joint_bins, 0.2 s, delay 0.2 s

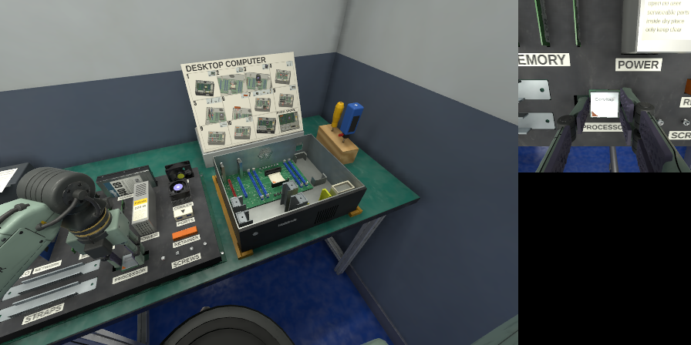R joints -94 92 80 128 -98 -97 146, 549 191 19, 0 0 -100, 0 -100 0, 39. Torso joints 612. Base. Camera 233 -30 512, 67 -26 -69, -36 -93 0

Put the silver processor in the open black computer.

129 132 119 125 119 123 128 55 128 128 128 128
